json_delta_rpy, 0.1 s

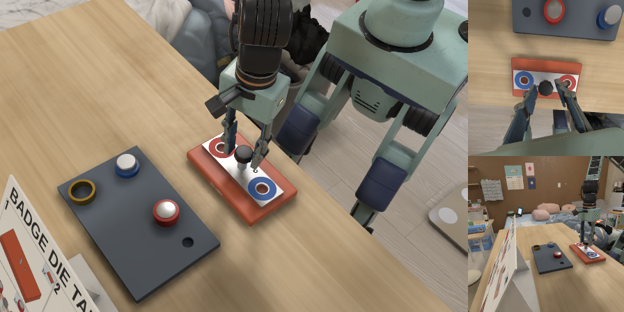R 409 -66 86, 0 -1 -100, 17 -99 1, 45. Camera 863 232 751, -51 -36 -78, -65 75 8

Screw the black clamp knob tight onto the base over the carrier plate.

{"arm": {"rotation": {"roll": 0.1, "pitch": 0.2, "yaw": 1.4}}}
